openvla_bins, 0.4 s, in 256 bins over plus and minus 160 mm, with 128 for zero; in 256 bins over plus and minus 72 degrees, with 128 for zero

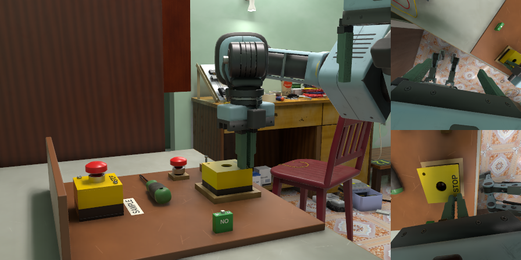R 104 66 859, 1 98 19, 87 -10 48, 8. L 267 -77 596, 1 98 19, -61 -14 78, 110. Base. Camera 312, -1 -98 -19

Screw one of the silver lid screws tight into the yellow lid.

128 128 128 128 150 133 52 128 128 128 128 128 128 255 128 128 128
